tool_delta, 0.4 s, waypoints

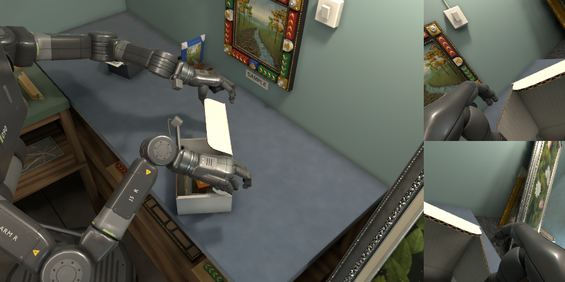R 46 747 606, 36 93 10, 93 -35 -12, 57, tips 14 11 124, 24 83 125, 6 83 125, -10 40 66, -21 39 59. L 26 749 933, 36 93 -6, -91 34 -24, 57, tips 13 -11 124, 24 -82 125, 6 -83 125, -9 -40 67, -21 -39 59. Base. Camera 928, 0 70 71, 100 0 0

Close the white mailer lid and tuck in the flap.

R533480495505520484499t503499501i500500500m500499500r500500500l500499501 L533520496495520516501t504500500i500500500m500500500r500500500l500500500 B500500500
